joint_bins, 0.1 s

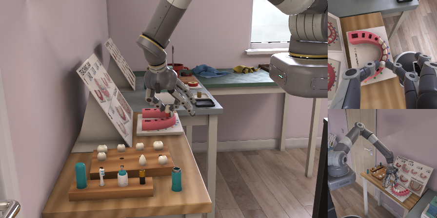R joints -44 61 -60 117 28 42 141, 498 -167 93, -11 -46 -88, -99 14 5, 13, tips 0 -19 175, 30 95 176, 0 17 177, -30 96 176. Torso joints 863. Base. Camera 410 1018 435, 8 -96 -28, -100 -8 -2

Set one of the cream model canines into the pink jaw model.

129 129 129 127 129 127 128 0 128 128 128 128 128 128 128 128 128 128 128 128 128 128 128 128
